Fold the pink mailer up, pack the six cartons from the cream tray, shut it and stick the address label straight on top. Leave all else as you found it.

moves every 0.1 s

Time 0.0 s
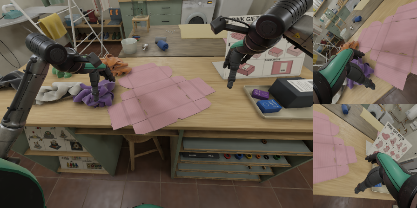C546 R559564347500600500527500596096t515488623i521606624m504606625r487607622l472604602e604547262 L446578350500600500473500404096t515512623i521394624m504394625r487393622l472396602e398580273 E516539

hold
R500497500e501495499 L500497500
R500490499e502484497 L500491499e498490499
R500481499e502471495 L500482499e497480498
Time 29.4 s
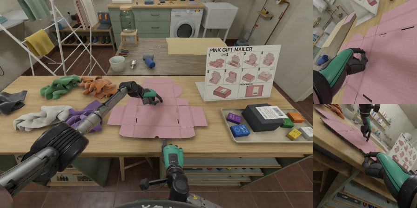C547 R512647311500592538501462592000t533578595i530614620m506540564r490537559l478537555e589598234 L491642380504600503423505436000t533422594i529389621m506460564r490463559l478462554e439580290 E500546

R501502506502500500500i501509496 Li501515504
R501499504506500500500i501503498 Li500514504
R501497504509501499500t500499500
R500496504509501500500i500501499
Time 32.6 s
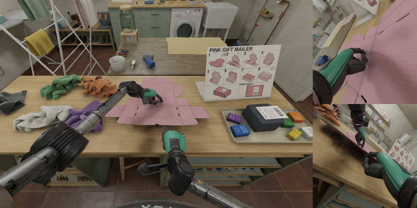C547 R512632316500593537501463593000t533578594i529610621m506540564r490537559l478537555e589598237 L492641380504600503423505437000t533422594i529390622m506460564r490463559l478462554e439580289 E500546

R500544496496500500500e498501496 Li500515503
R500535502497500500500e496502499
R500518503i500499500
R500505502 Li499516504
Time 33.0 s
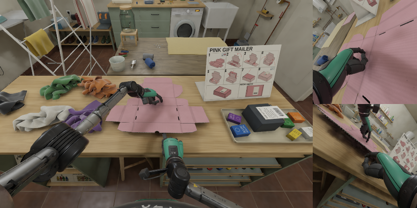C547 R512643315501594535501465594000t533578594i529610621m506540564r490537559l478537555e588598236 L492641380504600503423505437000t533422594i529391621m506460564r490463559l478462554e439580289 E500546

hold
Li499515504
L497511496i499516504
L497500496i499517504
L496488496496502505500
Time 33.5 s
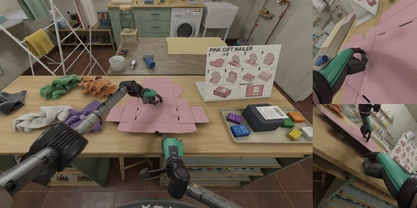C547 R512643315500594534501466594000t533578594i529610621m506540564r490537559l478537555e588598236 L491640379503600502423503437000t533422594i529397623m506460564r490463559l478462554e438580289 E500546

L496479496497508505500i499515504
L498475495498514505500i500502501
L500478489499518504500i500491498
L501485483498519503500i501486497
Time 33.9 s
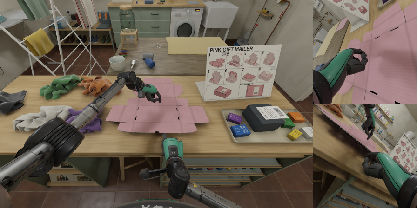C547 R512643315500594534501466594000t533578594i529610621m506540564r490537559l478537555e588598236 L490632375498600500412498453000t533422594i528401624m506460564r490463559l478462554e436578291 E500546

L501493481498519503500i501488497
L502500483498519503500i501492498
L502509489499517502500
L502517494499514502500
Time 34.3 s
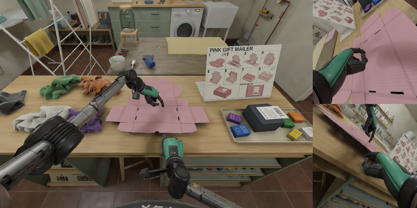C547 R512643315501594534501466594000t533578594i529610621m506540564r490537559l478537555e588598236 L491633370494600499403494476000t533422594i529390622m506460564r490463559l478462554e436577291 E500546

L501522498499508501500
L501522499
L500522500
Ri500501500 L499526499i499501500
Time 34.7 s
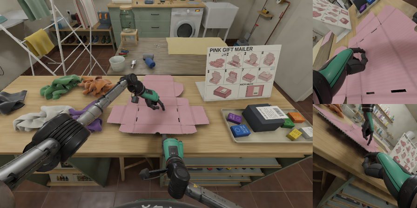C547 R512644315501594534501466594000t533578594i528606622m506540564r490537559l478537555e588598236 L492639371496600499402496480000t533422594i530387620m506460564r490463559l478462554e441576293 E500546

L499524498i499503501
Ri501505499 Li498505502
Li498505502
hold
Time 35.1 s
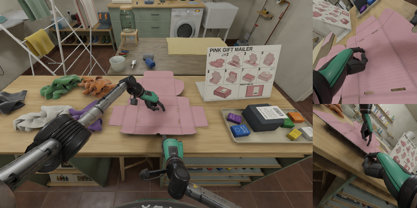C547 R512644315501594534501466594000t533578594i528605624m506540564r490537559l478537555e588598236 L492641371499600499402499481000t533422594i530385619m506460564r490463559l478462554e442576293 E500546

Ri501508496 Li498505502
R502493506499500500500i501509496
R505484511498500500500 Li498506503
R506477518497500501500
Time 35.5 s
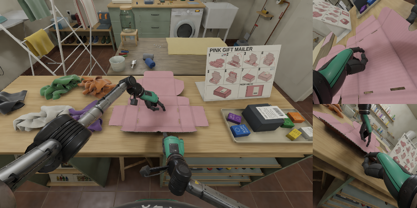C547 R513640317501595532500468595000t533578594i529608622m506540564r490537559l478537555e588598237 L492641371499600499402499481000t533422594i529384618m506460564r490463559l478462554e442576293 E500546

R504476522496500501500i500507497 L500513498i499509504
R502478525495501500500i500507496 Li499510505
R501481527495501500500 L499513497i499512505
R501486529496500500500 L499513497i499513505
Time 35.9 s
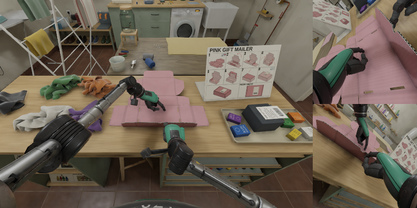C547 R513633325501597525501475597000t533578594i528607622m506540564r490537559l478537555e587598243 L492641370499600500402499480000t533422594i528384619m506460564r490463559l478462554e442576293 E500546

R501491531496500501500i501509497e494498523 L499513497i500514506
R501497531496500501500 Li500515506
R501502531496500500500 L498513497i500516506
R501505525497500500500i501509496 Li500518506
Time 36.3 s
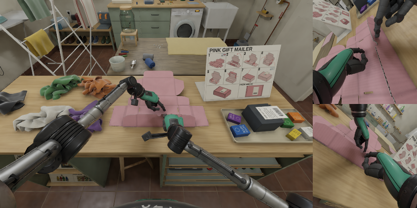C547 R513632336500598520501480598000t533578594i529611621m506540564r490537559l478537555e584598252 L492641370499600500402499480000t533422594i527385620m506460564r490463559l478462554e441576293 E500546

R501503515 Li501519506
L497514497i501519506
Li501520506
Ri500504498
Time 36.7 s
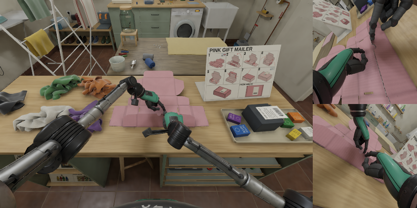C547 R513632338500598520501480598000t533578594i529615619m506540564r490537559l478537555e583598254 L492641370499600500402499480000t533422594i528386620m506460564r490463559l478462554e441576293 E500546

R501503503 Li501521506
R503508506497500500500
R505513509496499500500i500502500 Li501522505
R504514509493499500500i499500501
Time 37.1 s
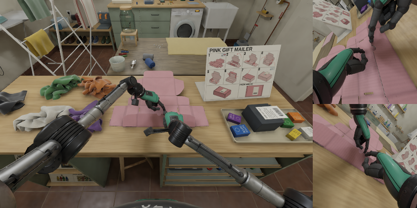C547 R514634339499598519500481598000t533578594i531617618m506540564r490537559l478537555e583598254 L493641371499600500402499479000t533422594i528387620m506460564r490463559l478462554e441577293 E500546

R504513507491500499500i499499501
R504501499491500499500i498498501 Li502522506
R504490489492498498500i497497502 Li502522506
R504483479494497498500i496493504 Li502523506
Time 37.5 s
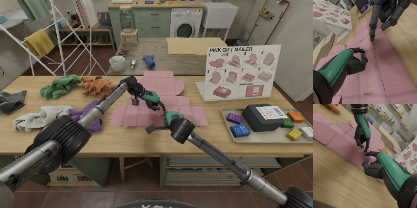C547 R515631336499599512497488599000t533578594i531619618m506540564r490537559l478537555e584597254 L493641370499600500402499479000t533422594i530387620m506460564r490463559l478462554e441576292 E500546

R504484472495496499500 Li501524506
R504493467495496500500i497491504e516496489
R504503467495496499500i497490504e515496487 Li499525506
R503508478i497488505e509498490 Li499525506
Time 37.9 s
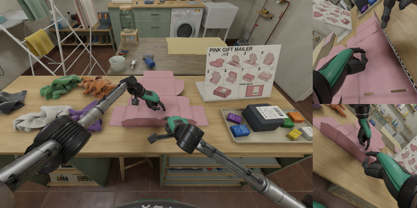C547 R516627324498599510491490599000t533578594i530621616m506540564r490537559l478537555e590595251 L493641371499600500402499479000t533422594i529388621m506460564r490463559l478462554e441577293 E500546

R502509490i497487506e503499495 Li500525506
Ri496485507 Li500526506
Ri496483507
Ri496482507
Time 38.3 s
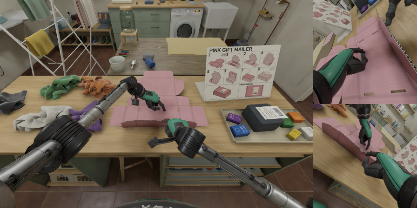C547 R516627323498599511491489599000t533578594i530619617m506540564r490537559l478537555e591595249 L493641371499600500402499479000t533422594i529389621m506460564r490463559l478462554e441576293 E500546

R511509499494500498500i497481507 Li500526506
R528510497492498498500i497482506 Li500527506
R544511497489497497500i495481506
R552512497488497496500i493481506
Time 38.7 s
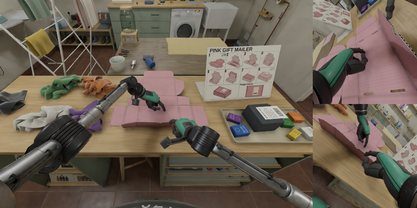C547 R526626322498600508485492599000t533578594i536614619m506540564r490537559l478537555e599590247 L493641371499600500402499479000t533422594i529388621m506460564r490463559l478462554e442576293 E500546

R553512499486497496500i490480506 Li500528506
R554513501485497495500i488482506 Li500528505
R552511506483496494500i485483505 Li500528505
R543502512483494496500i495502500
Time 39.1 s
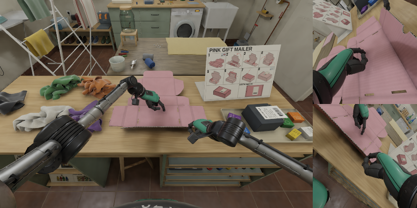C547 R545629321502600492478509597000t533578594i524594625m506540564r490537559l478537555e611578244 L493640370500600500402500479000t533422594i530392622m506460564r490463559l478462554e441576293 E500546

R530494521486493497500i503511498
R517493532490492497500i503507499
R505494540494490498500i503505499 Li498524504
R497495543498486499500i503507498
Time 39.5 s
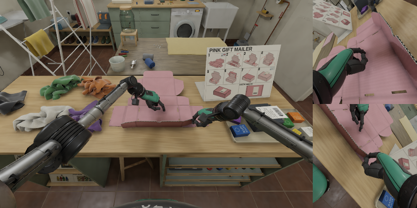C547 R551626333507598480466521592000t533578594i527602624m506540564r490537559l478537555e611576253 L493640370500600500402500479000t533422594i529392622m506460564r490463559l478462554e441576293 E500546

R488497540499484499500
R479497534499482499500i502508497
R472496525497482498500i501507497 Li498524505
R467495515495483497500i501507497 Li498523505
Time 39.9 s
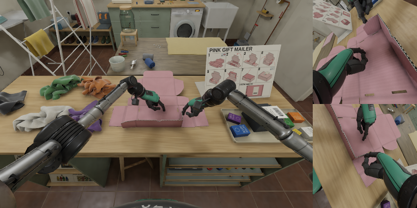C547 R543625345514597479445525580000t533578594i529611621m506540564r490537559l478537555e601578267 L493640370500600500402500480000t533422594i529392622m506460564r490463559l478462554e441576293 E500546

R466496505494484495500i501506497
R468499495494484494500 Li498523505
R474502485495484495500i500502499
R480505478497485497500 L494516496
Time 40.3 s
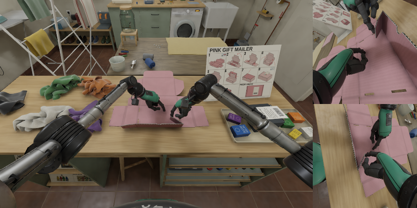C547 R532624341525594476432535564000t533578594i530615619m506540564r490537559l478537555e592579276 L493641370500600500402500480000t533422594i529390621m506460564r490463559l478462554e441576293 E500546

R494505485
R512502504502503502500i500499500
R525499518504513504500i500498501
R528499519505517505500i500497501
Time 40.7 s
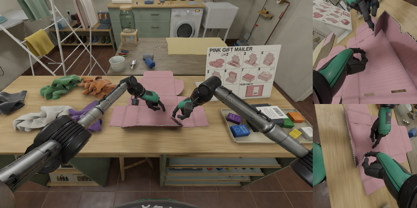C547 R537624342522595478434531569000t533578594i529614619m506540564r490537559l478537555e595579273 L493640370500600500402500480000t533422594i529391622m506460564r490463559l478462554e441576293 E500546

R526501511505517504500i500495502
R523502505506517504500 Li498523505
R521503499506517504500
R520504495505517504500e520496476
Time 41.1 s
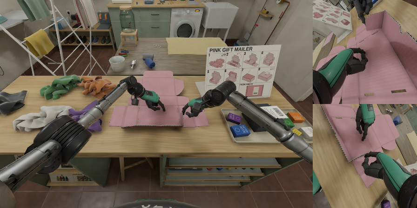C547 R545625343511598482451521585000t533578594i529610621m506540564r490537559l478537555e602579266 L493640370500600500402500480000t533422594i529391622m506460564r490463559l478462554e441576293 E500546

R515504494504513503500
hold
hold
R499501502500500500500
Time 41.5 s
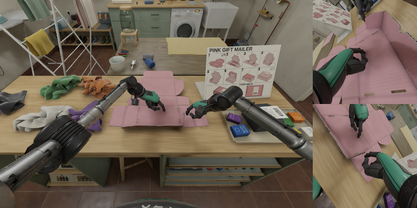C547 R548626342508598484458517589000t533578594i529610621m506540564r490537559l478537555e606578261 L493640370500600500402500480000t533422594i529391622m506460564r490463559l478462554e441576293 E500546

hold
Li498522505
R502500503499501500500
R508499513500507501500
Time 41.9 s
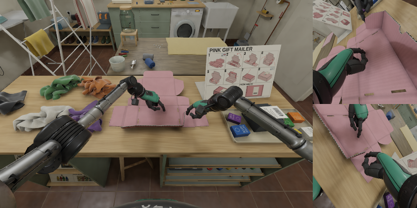C547 R549626343507598484459517590000t533578594i529610621m506540564r490537559l478537555e606578261 L493640370500600500402500480000t533422594i529391622m506460564r490463559l478462554e441576293 E500546

R515498525500514501500
R516499536500518501500 Li499522504
R514500542500519501500
R509503546500519501500
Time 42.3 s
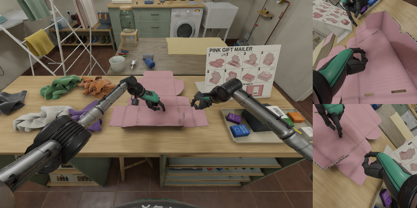C547 R554625356501599483482517597000t533578594i529610621m506540564r490537559l478537555e601579266 L493640370500600500402500480000t533422594i529391621m506460564r490463559l478462554e441576293 E500546

R506506547501519500500
R501511545501519500500
R498515540501519500500
R495522531501519501500 Li498522505
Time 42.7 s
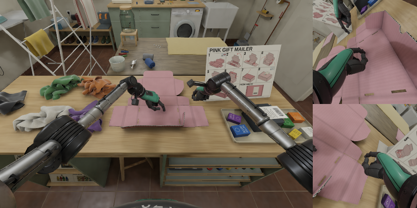C547 R555629372496599484507517598000t533578594i529610621m506540564r490537559l478537555e590580277 L493641370500600500402500480000t533422594i529391621m506460564r490463559l478462554e441576293 E500546

R494525522501518500500
R495519511501512500500
hold
hold
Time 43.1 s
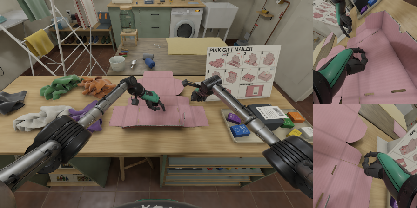C547 R554635376493599485521516597000t533578594i529610621m506540564r490537559l478537555e583582280 L493641370500600500402500480000t533422594i529390621m506460564r490463559l478462554e441576293 E500546

R500501502
hold
R499501502
hold
hold
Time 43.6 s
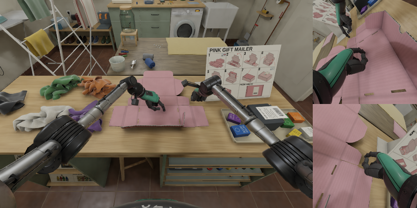C547 R553635376493599485521516597000t533578594i529610621m506540564r490537559l478537555e583582280 L493641370500600500402500480000t533422594i529390621m506460564r490463559l478462554e441576293 E500546

R499501501 Li499522506
hold
hold
hold
R498508502500500501500 Li499521505
